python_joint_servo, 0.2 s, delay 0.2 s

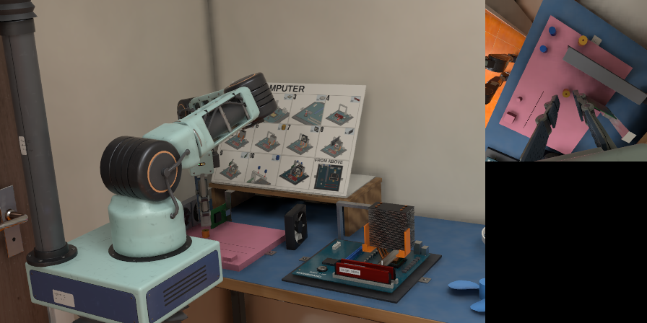R joints 5 80 72 73 105 -76 -71, 566 294 59, 0 0 -100, 70 71 0, 34. Torso joints 388. Base. Camera -940 -894 726, 79 55 -27, 55 -83 -8
arm.servo_j([0.089, 1.402, 1.250, 1.271, 1.835, -1.319, -1.239])
arm.gripper.move(0.034)
torso.move(0.388)
base.move(0.000, 0.000, 0.000)

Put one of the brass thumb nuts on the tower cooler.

arm.servo_j([0.078, 1.438, 1.224, 1.257, 1.814, -1.286, -1.240])
